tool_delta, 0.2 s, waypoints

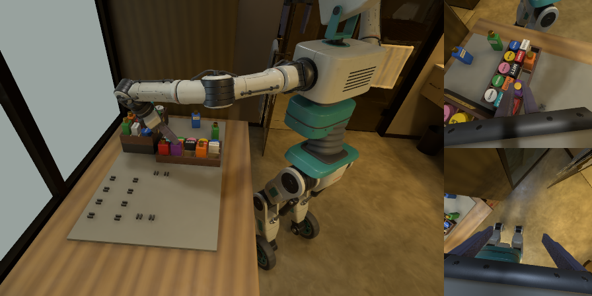R 351 222 1226, 0 100 0, 84 0 55, 128. L -152 543 748, 48 85 24, 44 1 -90, 19. Base. Camera 664, 4 61 79, 100 -6 0

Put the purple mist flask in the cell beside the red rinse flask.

R500500500 L497499503500500500496 B500500500
